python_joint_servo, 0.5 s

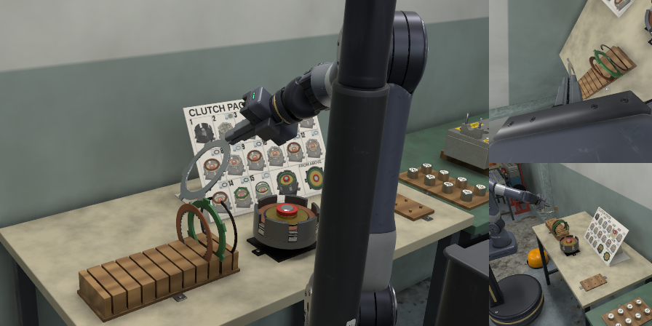R joints 31 5 102 57 53 -30, 494 -83 333, 73 35 -59, -19 -73 -66, 2. Torso joints 494. Base. Camera -461 567 749, 75 -54 -38, -56 -82 5
arm.servo_j([0.536, 0.094, 1.781, 1.001, 0.925, -0.520])
arm.gripper.move(0.002)
torso.move(0.494)
base.move(0.000, 0.000, 0.000)

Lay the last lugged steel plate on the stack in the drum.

arm.servo_j([0.827, 0.274, 1.828, 1.358, 1.000, -0.747])
arm.gripper.move(0.000)
